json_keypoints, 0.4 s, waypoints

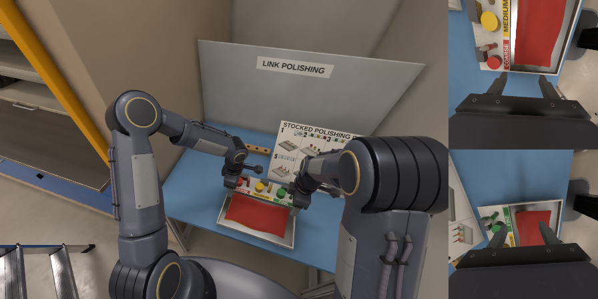R 446 -122 134, 0 0 -100, -100 0 0, 68. L 445 122 134, 1 -1 -100, -100 0 -1, 68. Base. Camera 50 27 785, 65 22 -73, 32 -95 0
{"right": {"points": [446.3, -122.1, 254.0, 490.5, -121.7, 134.0, 402.2, -122.1, 133.9]}, "left": {"points": [443.6, 122.3, 253.9, 400.5, 121.8, 133.5, 488.6, 121.6, 134.3]}, "base": [0.0, 0.0, 0.000]}

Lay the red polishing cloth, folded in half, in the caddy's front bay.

{"right": {"points": [420.5, -161.6, 301.4, 481.7, -161.2, 181.5, 359.7, -161.6, 181.4]}, "left": {"points": [419.5, 161.6, 301.8, 358.2, 161.6, 182.0, 480.3, 161.6, 181.7]}, "base": [-0.1, 0.0, 0.000]}
